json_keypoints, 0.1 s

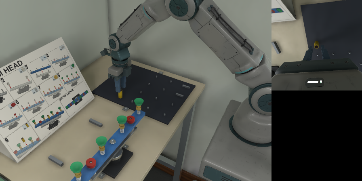R 613 -5 56, -1 1 -100, -1 -100 -1, 30. Base. Camera 97 761 738, 40 -69 -60, -86 -51 2
{"arm": {"points": [614.3, -5.2, 176.1, 613.6, 20.3, 56.3, 613.2, -29.4, 56.0]}, "base": [0.0, 0.0, 0.000]}

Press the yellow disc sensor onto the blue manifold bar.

{"arm": {"points": [614.3, -5.1, 165.5, 613.6, 20.4, 45.6, 613.3, -29.3, 45.4]}, "base": [0.0, 0.1, 0.000]}
